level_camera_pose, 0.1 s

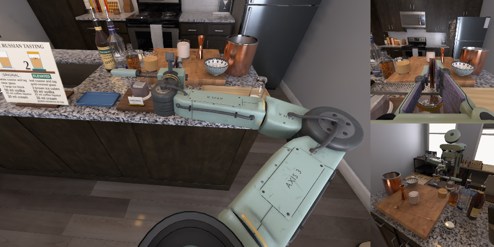R -34 246 574, 8 3 100, 100 -1 -8, 11. Base. Head 5 45. Camera 428, 0 71 71, 100 0 0
R492561394508503600600499492011 B500500500 E500500

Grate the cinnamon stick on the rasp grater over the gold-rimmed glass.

R490562394508504600600500492000
